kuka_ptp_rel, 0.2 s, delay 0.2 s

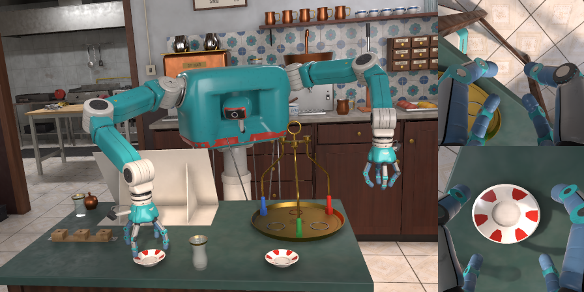R joints 51 73 -75 85 -93 62 64, 443 -478 58, 0 0 -100, -75 66 0, 107, tips 0 -60 123, 61 0 123, 0 61 123, -60 0 123. L joints 90 47 -112 74 -68 58 96, 543 281 131, -2 -1 -100, 49 87 -2, 42, tips 0 28 123, 28 0 123, 0 -28 123, -28 0 123. Torso joints 486. Base. Camera 1558 -651 575, -91 34 -22, 36 93 -7

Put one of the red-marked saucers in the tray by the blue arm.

R: PTP_REL {A1 -0.66, A2 -1.72, A3 -0.35, A4 -1.91, A5 -0.50, A6 -0.96, A7 -1.94}
L: PTP_REL {A1 0.02, A2 0.04, A3 -0.01, A4 0.09, A5 -0.02, A6 -0.03, A7 0.04}
